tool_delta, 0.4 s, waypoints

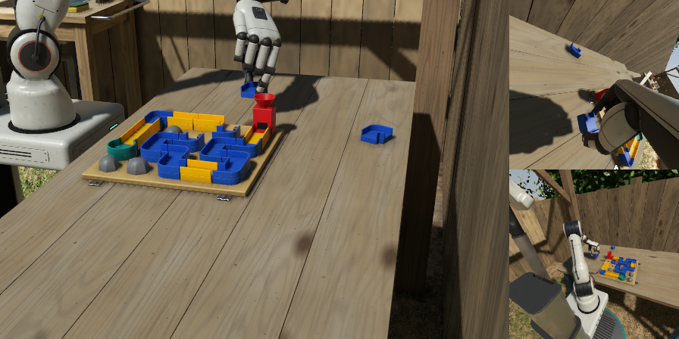R -3 466 1527, -21 97 -9, 38 0 -92, 27, tips 21 32 176, 22 100 178, 9 61 100, -14 57 90, -30 56 81. Base. Camera 545, 0 42 91, 100 1 0

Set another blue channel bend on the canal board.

R406569498498499492485t500513498i501487497m500500493r500501493l500502494 B500500500
